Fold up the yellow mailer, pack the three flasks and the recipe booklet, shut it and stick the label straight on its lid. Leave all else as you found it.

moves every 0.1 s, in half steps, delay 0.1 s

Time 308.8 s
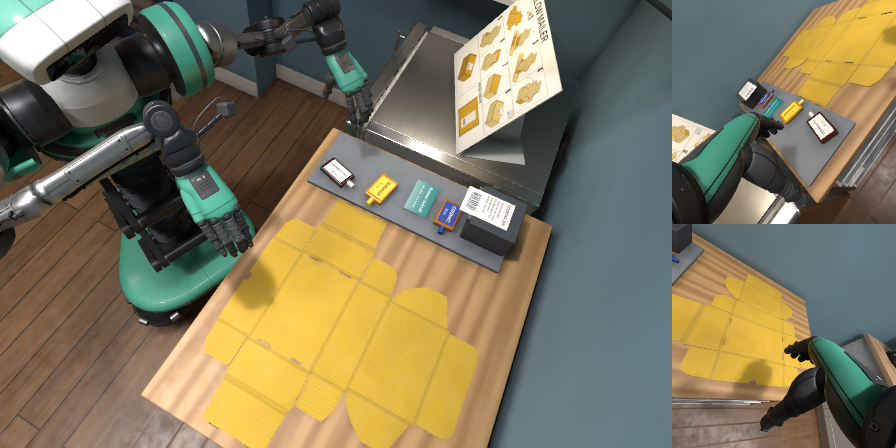C561 R461666341500600500565500424096t515488623i521606624m504606625r487607622l472604602e373636315 L516680427500600501436500577096t515512623i521394624m504394625r487393622l472396602e468686499

hold
B500497505
B501488517
B502476533
B503465548
B504457559
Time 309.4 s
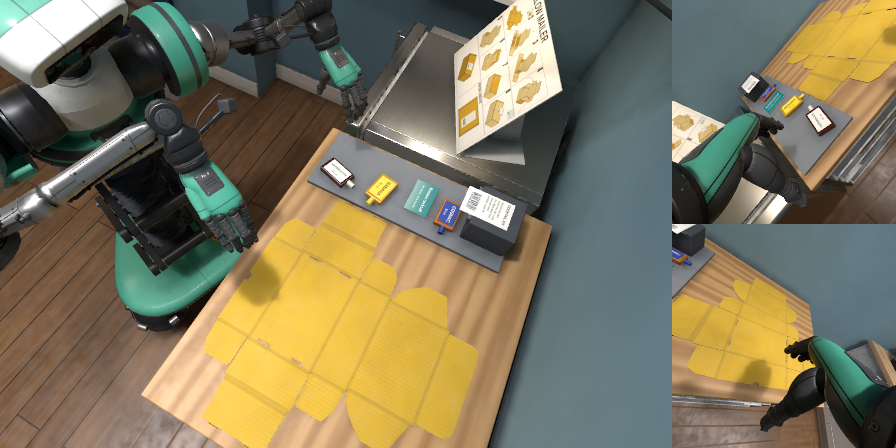C561 R462666343499600499570500428096t515488623i521606624m504606625r487607622l472604602e375636311 L511680432500600501431499572096t515512623i521394624m504394625r487393622l472396602e460686501

B504453566
B505453568
B505455564
B504460557
B502468545
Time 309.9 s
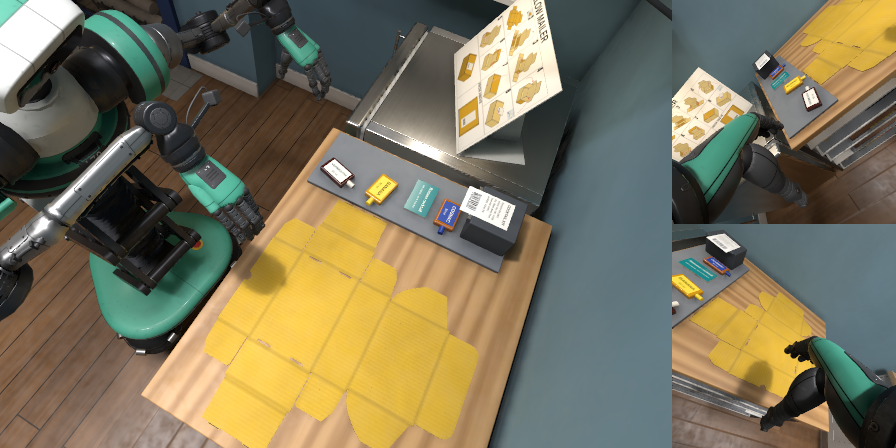C561 R463666347500600499585500447096t515488623i521606624m504606625r487607622l472604602e386636297 L489680446500600501415500553096t515512623i521394624m504394625r487393622l472396602e424686501

L501500502 B501479529
B501491513
hold
hold
hold
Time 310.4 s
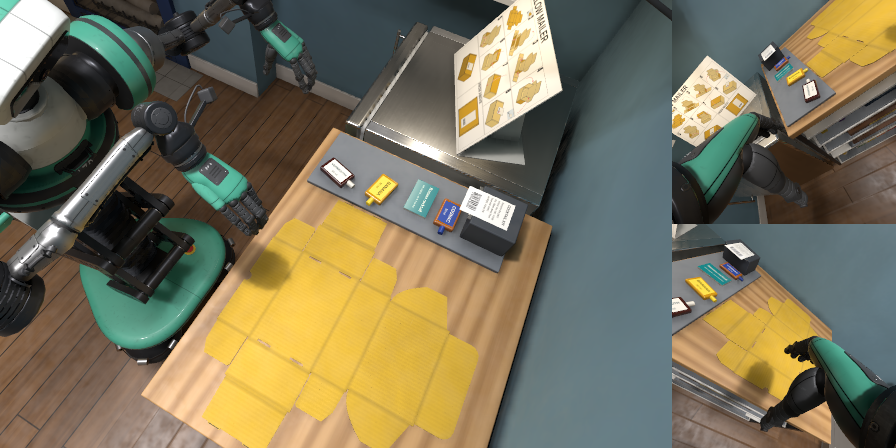C561 R463666349500600499589500454096t515488623i521606624m504606625r487607622l472604602e392636292 L482680450500600501412500547096t515512623i521394624m504394625r487393622l472396602e410686499

hold
B500500500 E498502
E486519
E466546
E448570
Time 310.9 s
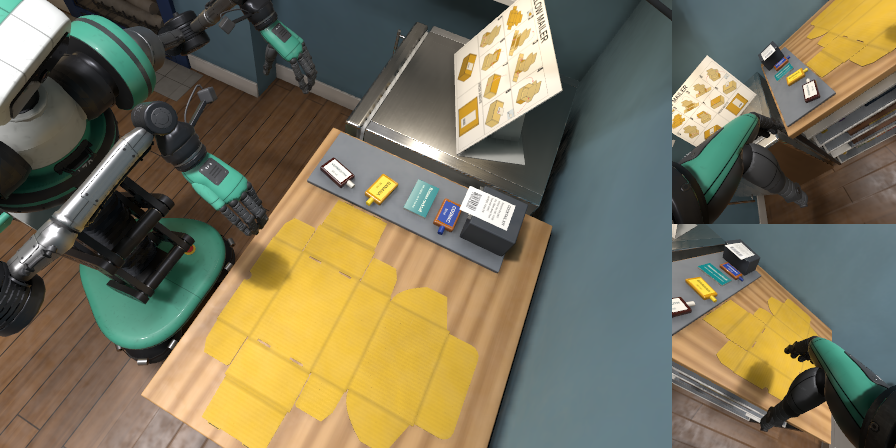C561 R463666349500600499589500454096t515488623i521606624m504606625r487607622l472604602e392636292 L482680450500600501412500547096t515512623i521394624m504394625r487393622l472396602e410686499

E443577
E456561
hold
hold
hold
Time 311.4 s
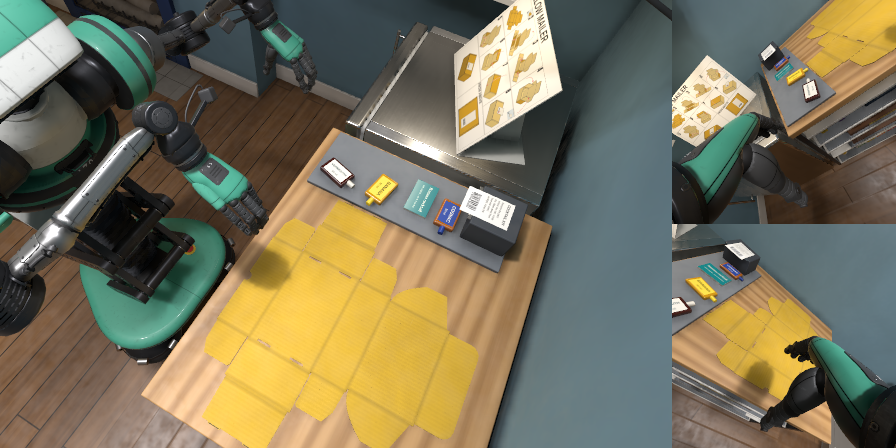C561 R463666349500600499589500454096t515488623i521606624m504606625r487607622l472604602e392636292 L482680450500600501412500547096t515512623i521394624m504394625r487393622l472396602e410686499

hold
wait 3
R499500503
R498504505505500502500
R500508513514500504500
R501514522523500506500e500510496
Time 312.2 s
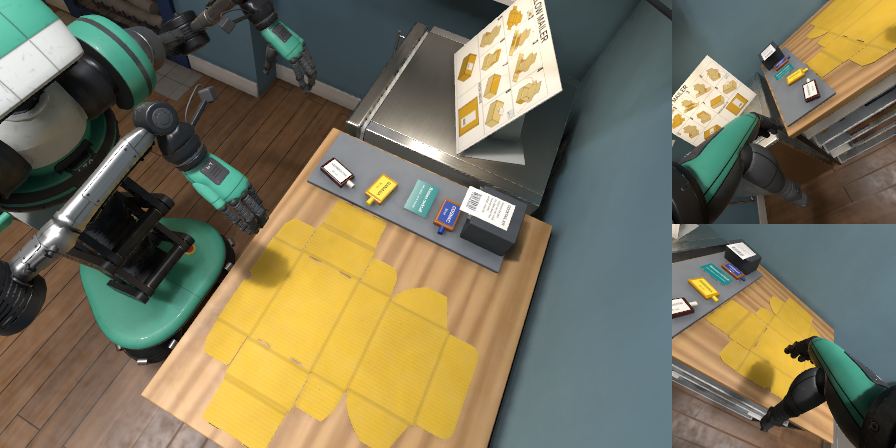C561 R463666350499600502589502454096t515488623i521606624m504606625r487607622l472604602e392636292 L482680450500600501412500547096t515512623i521394624m504394625r487393622l472396602e410686499

R499518532532500508500e498514492
R498516539541502510500e500522491
R497514549551504511500e498528488
R496510556560506516500e498534488
R496500561569508520500e498538488
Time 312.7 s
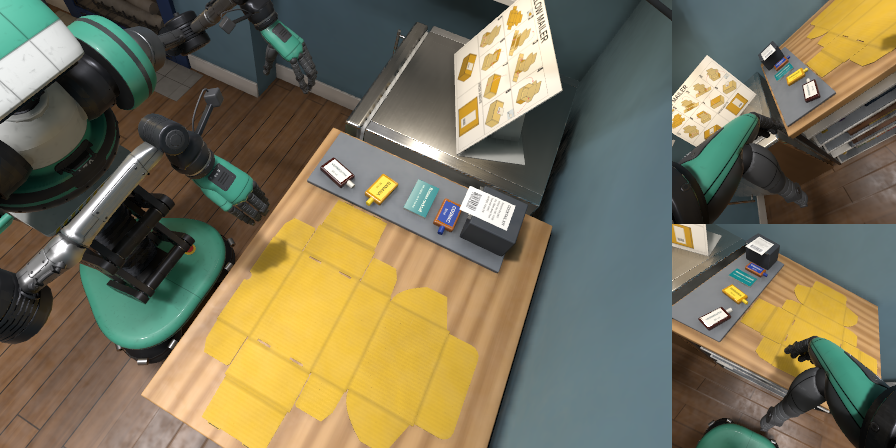C561 R462671363490592539586527458096t515488623i521606624m504606625r487607622l472604602e392641291 L482680450500600501412500547096t515512623i521394624m504394625r487393622l472396602e410686499

R500486564577514522500e498544488
R505472561585520528500e494548485
R511452551594524532500e493550486
R522434533601530537500e487556484
R538420507607536543500e485558485
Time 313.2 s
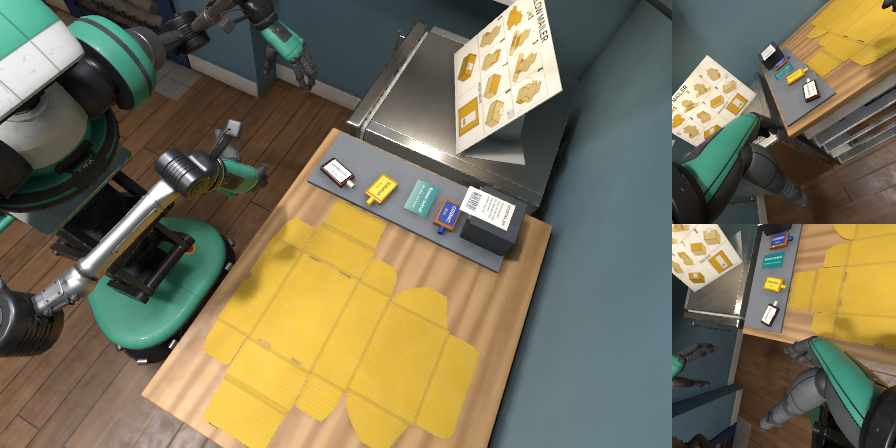C561 R463661381485533593567572485096t515488623i521606624m504606625r487607622l472604602e391653287 L482680450500600501412500547096t515512623i521394624m504394625r487393622l472396602e410686499

R555414475610540550500e481560485
R573416437616544556500e480564488
R590430396620548563500e476566488
R601458354622550569500e472566490
R607496317624552572500e469566494
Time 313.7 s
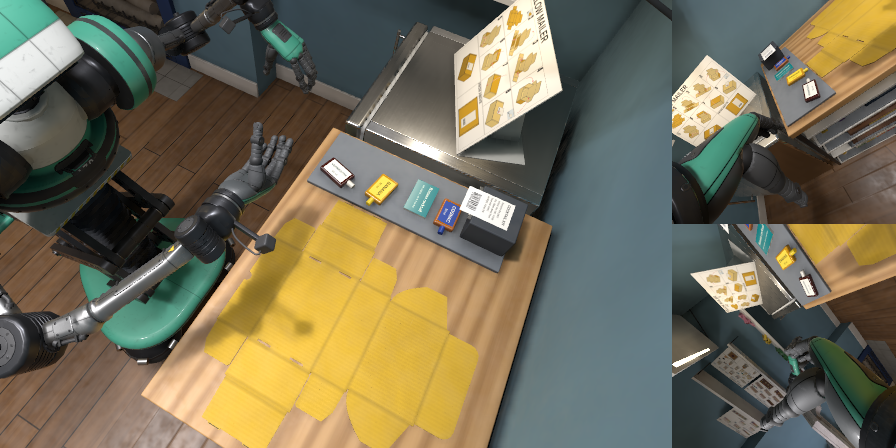C561 R484636365534439572530579553096t515488623i521606624m504606625r487607622l472604602e386669284 L482680450500600501412500547096t515512623i521394624m504394625r487393622l472396602e410686499

R605536293625556574500e470562498
R595570294618556569500e476552501
R575580325602556559500
R557570368582554547500
R542548408565552538500
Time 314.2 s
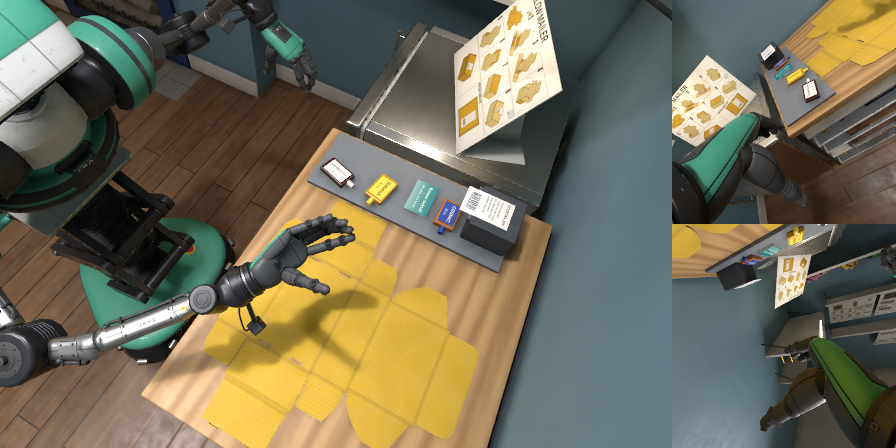C561 R512649311585455472538515591096t515488623i521606624m504606625r487607622l472604602e380682283 L482680450500600501412499547096t515512623i521394624m504394625r487393622l472396602e410686499

R530538432554550533500e527492522
R517530443549550528500e531484520
R504530448547550525500e529484521
R492532450548548522500e526486520
R478530446553550519500e523484517
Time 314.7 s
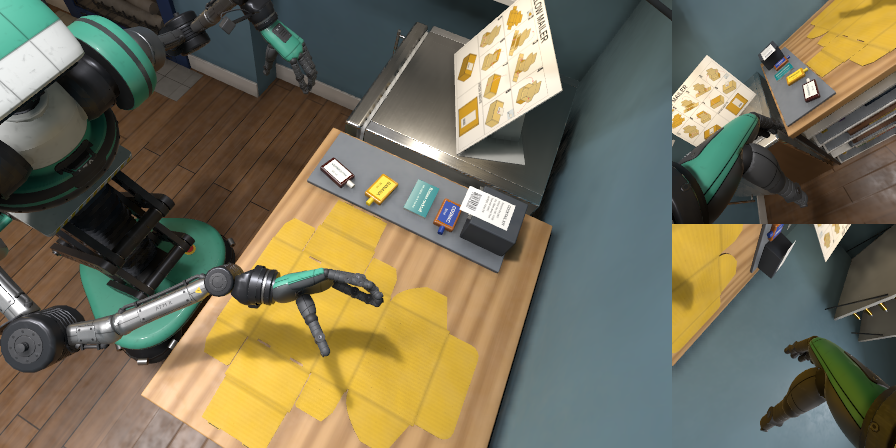C561 R517661292566503425575491566096t515488623i521606624m504606625r487607622l472604602e387680289 L482680450500600501412499547096t515512623i521394624m504394625r487393622l472396602e410686499

R466532436563552516500e519484515
R454534425573554514500e514486509
R443538422583554511500e506488503
R436540430588554508500e503490496
R433536445586552509500e500488496
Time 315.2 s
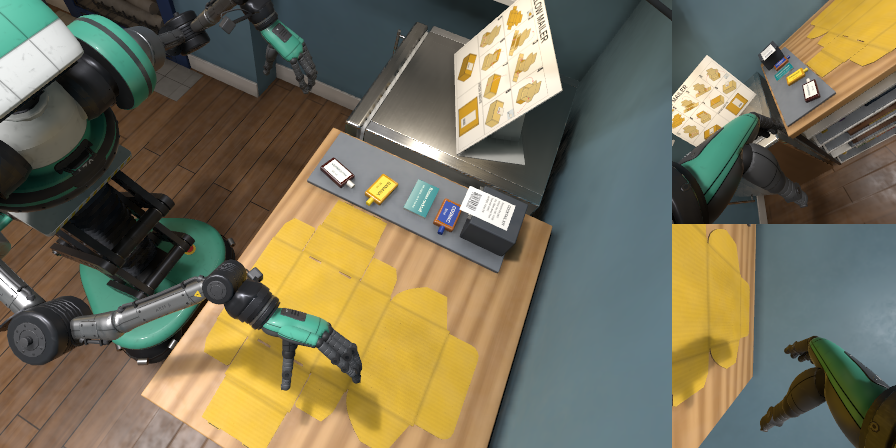C561 R504674272523564427597477511096t515488623i521606624m504606625r487607622l472604602e391677291 L482680450500600501412500547096t515512623i521394624m504394625r487393622l472396602e410686499

R437534463579546508500e500490496
R444524480572540507500e498490496
R450520490563534508500e500494496
R458514497552528509500e500494496
R465510503540522508500e500494496
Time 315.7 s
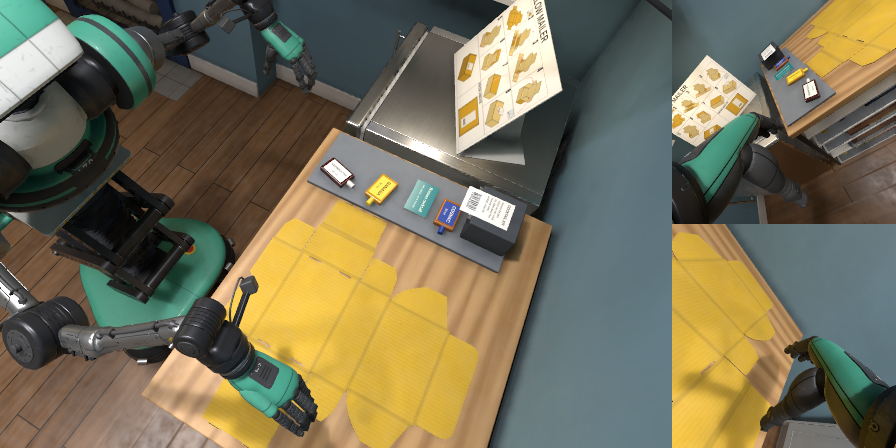C561 R487683267498598481593495463096t515488623i521606624m504606625r487607622l472604602e390675290 L482680450500600501412500547096t515512623i521394624m504394625r487393622l472396602e410686499

R472504503531518506500
R481502503522512504500
R490500503514506504500
R496500500505502502500
hold
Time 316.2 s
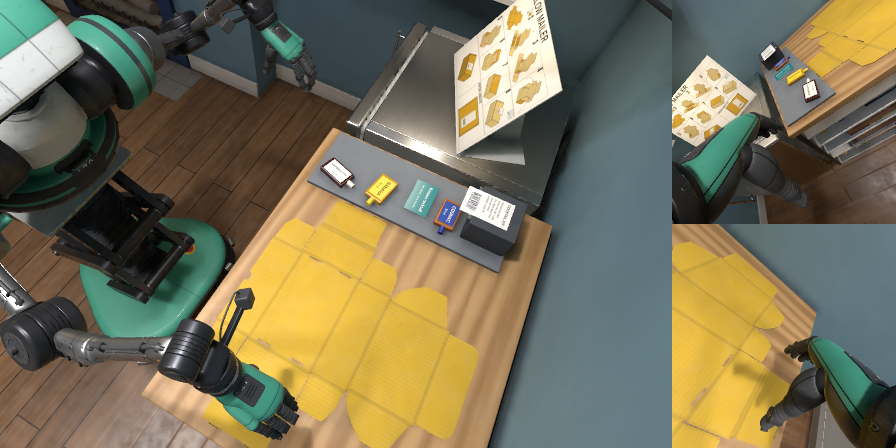C561 R482684269492600504588509453096t515488623i521606624m504606625r487607622l472604602e390674289 L482680450500600501412500547096t515512623i521394624m504394625r487393622l472396602e410686499

hold
hold
hold
Le511518487
Le522532477
L500500500e524532473
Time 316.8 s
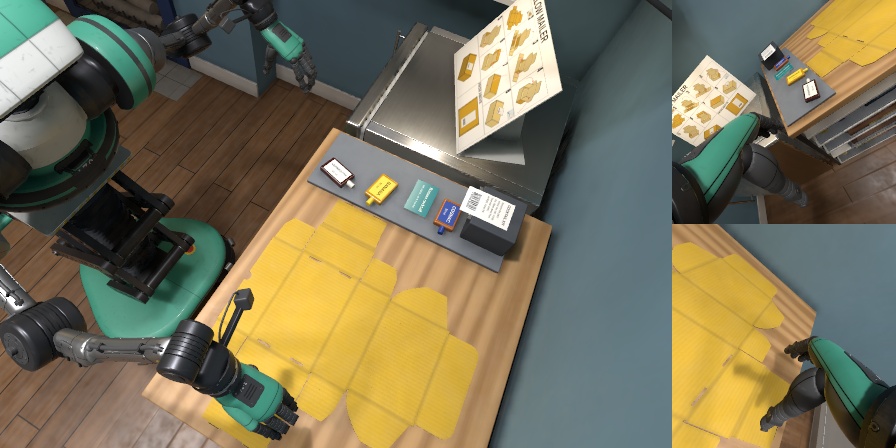C561 R482684269493600504588509453096t515488623i521606624m504606625r487607622l472604602e390674289 L482679450500600501412500547096t515512623i521394624m504394625r487393622l472396602e411687498

Le524530472
Le524528472
hold
Le509508491
hold
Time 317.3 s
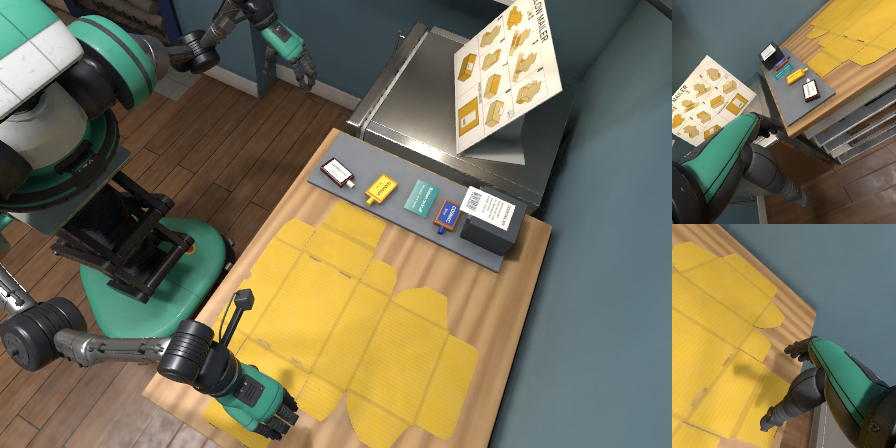C561 R482685269492600504588509453096t515488623i521606624m504606625r487607622l472604602e390675289 L482680450500600501412500547096t515512623i521394624m504394625r487393622l472396602e417695492

hold
L502502495497500499500
R501506502 L520520469483502489500e475518500
R501516502 L537538442469504480500e460542485
R501520502 L545544427465504478500e469556467
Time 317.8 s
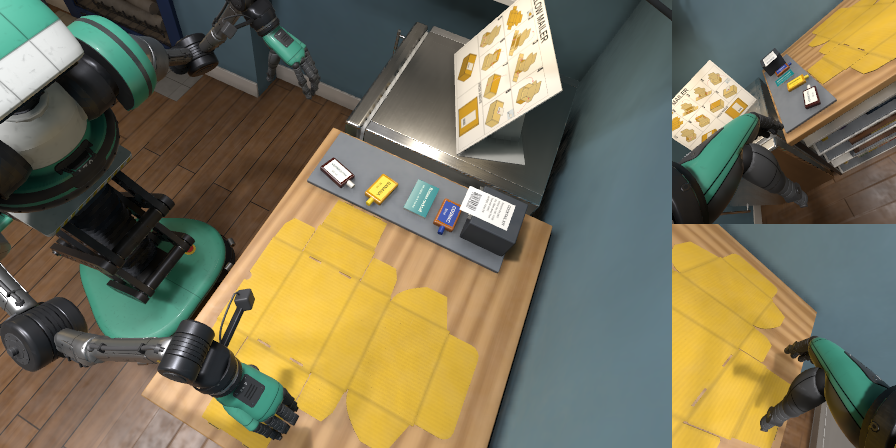C561 R482686269492600504588509453096t515488623i521606624m504606625r487607622l472604602e390675289 L485683445505600492412508548096t515512623i521394624m504394625r487393622l472396602e415697491

R502518499 L546540421469504480500e486556456
R502522499 L548534416479502486500e508534464
R502520499 L550526410489500492500
R500518500 L549518409497500499500
R500518500 L548512407502500504500
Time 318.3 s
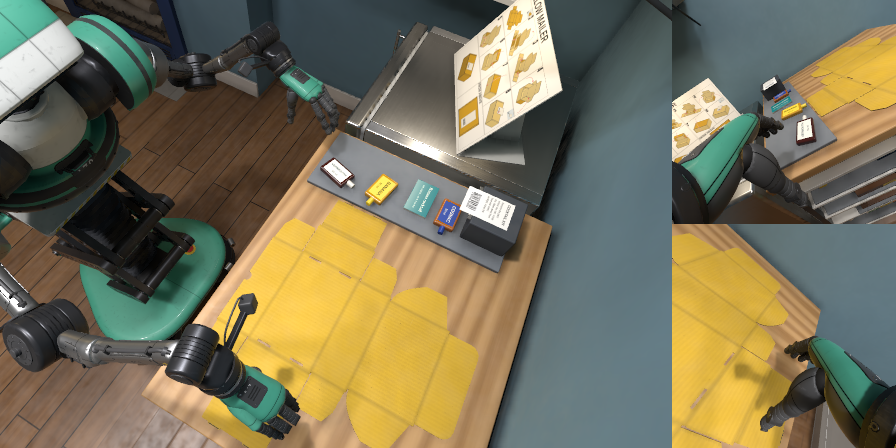C561 R482691269492600504588509453096t515488623i521606624m504606625r487607622l472604602e389678289 L498692422516595473416527546096t515512623i521394624m504394625r487393622l472396602e415706483

R500520500 L549508404507500505500e583458481
R500520500 L548506402510498506500e589460462
R502518499 L549504404511498508500e590468439
R500518500 L549504404514498509500e584478415
R500520500 L548504402515498510500
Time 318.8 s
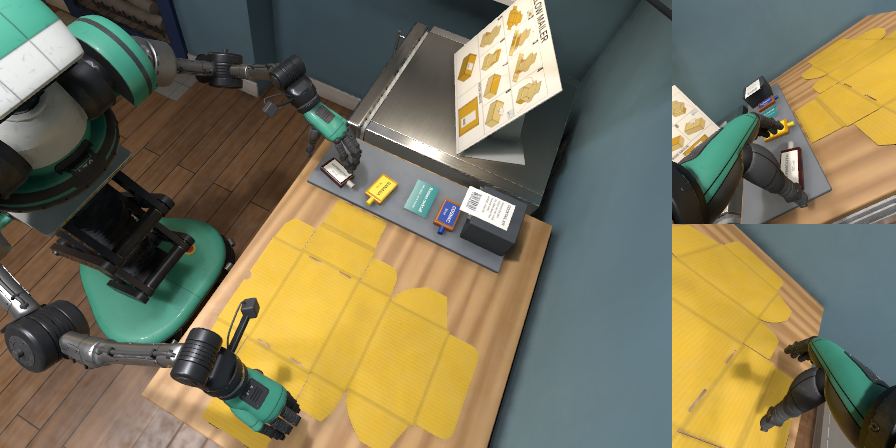C561 R483696269493600504588509453096t515488623i521606624m504606625r487607622l472604602e388680290 L511695396508598482414516548096t515512623i521394624m504394625r487393622l472396602e437695475

R500518500500498500500 L547502401515498510500
R500520500 L546502399515498510500
R498520501 L546502399515498510500
R498520501 L545504401514498509500
R500518500 L544512407514500509500
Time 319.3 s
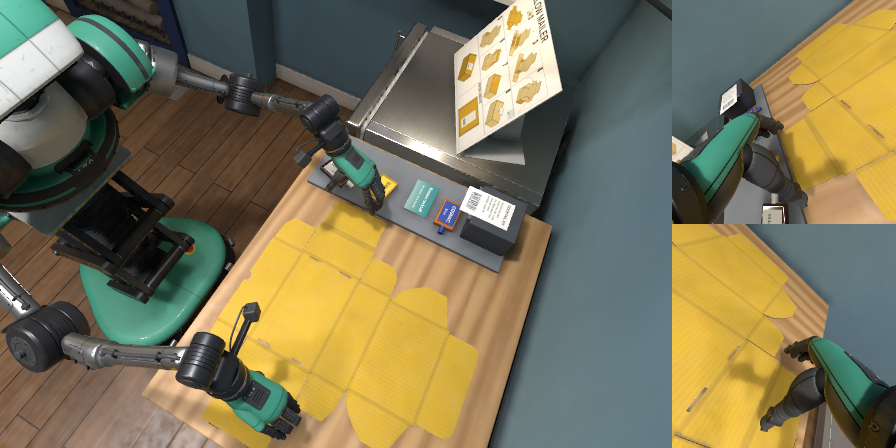C561 R483702269492600504588509453096t515488623i521606624m504606625r487607622l472604602e387683290 L523697370496600496412499548096t515512623i521394624m504394625r487393622l472396602e455688444

R500516500 L533540426512500505500
R498518501 L522562452508498502500
L511546478
L503516494
hold
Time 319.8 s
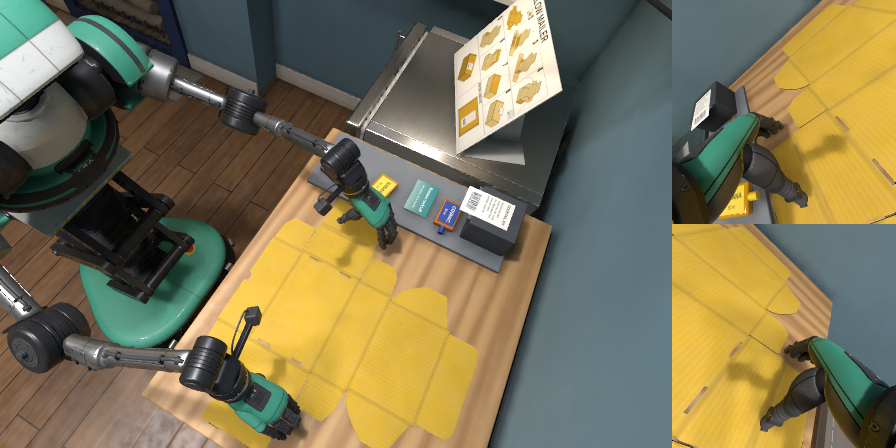C561 R483706269492600504588509453096t515488623i521606624m504606625r487607622l472604602e386685290 L530707357492600504412491547096t515512623i521394624m504394625r487393622l472396602e457682425

hold
R500500500
hold
R500504500 L499504503
R498512501 L498514501
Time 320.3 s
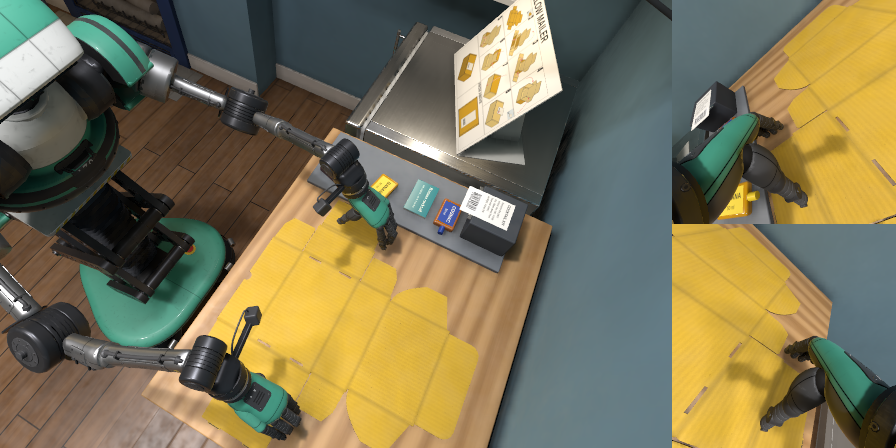C561 R483706269492600504588509453096t515488623i521606624m504606625r487607622l472604602e386685290 L530707356492600504412491547096t515512623i521394624m504394625r487393622l472396602e457682425

R498520501 L497520499
R499522498 L497522499
R497518499 L500518500
R497514499 L500510500
hold
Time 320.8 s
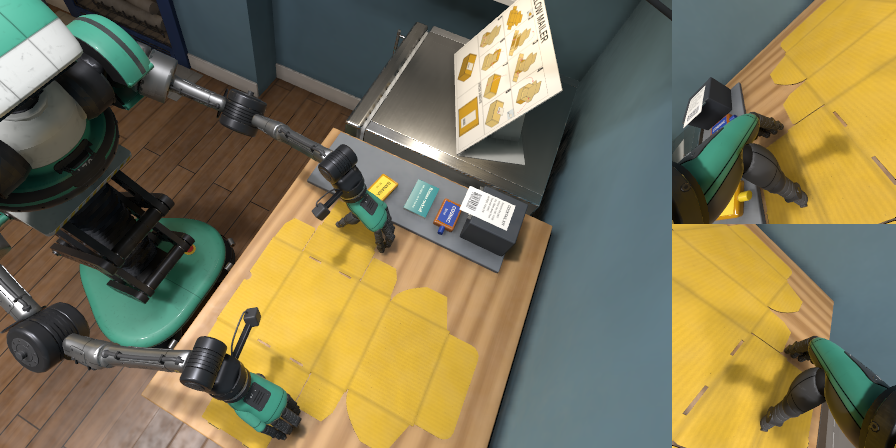C561 R483709269494600503588507453096t515488623i521606624m504607625r487607622l472604602e385687290 L529712357492600504412491547096t515512623i521394624m504394625r487393622l472396602e456684426

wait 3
Rm500501501
L504500498
hold
Rm500501501
hold
hold
R485508506 L487504498
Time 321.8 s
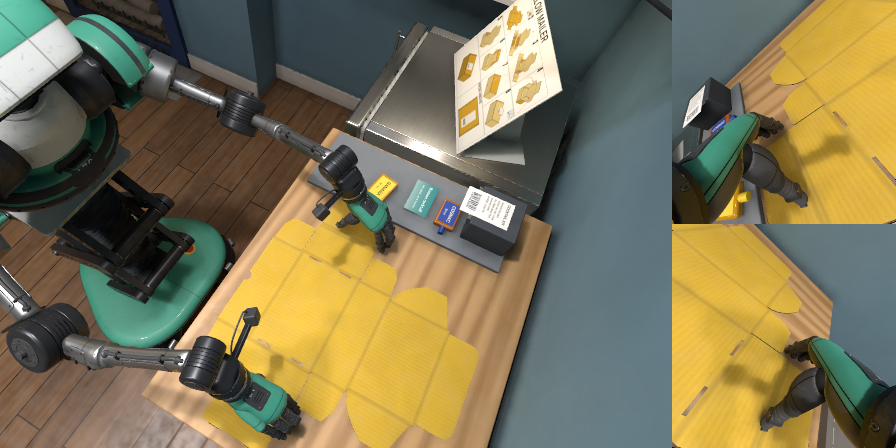C561 R483709269494600503588506453096t515488623i521606624m504606625r487607622l472604602e384688290 L529712357492600504412491547096t515512623i521394624m504394625r487393622l472396602e456684425

R473504512 L471506497
R460504519 L461506507
R451502523 L454506520
R444502527m500495501 L446506526m500503501
R439502530 L439506530
